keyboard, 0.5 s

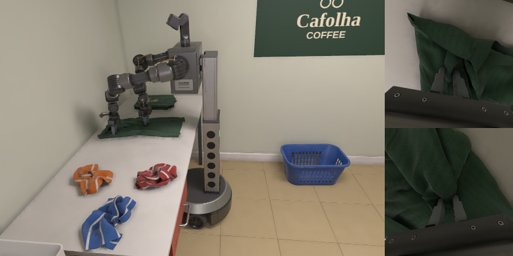R -396 904 1864, 0 100 0, 47 0 88, 20. L -616 904 1728, -14 99 2, 13 0 99, 20. Base. Camera 1723, -2 46 89, 100 4 0

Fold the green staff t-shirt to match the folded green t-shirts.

R> w1 x5 L> r1 x5
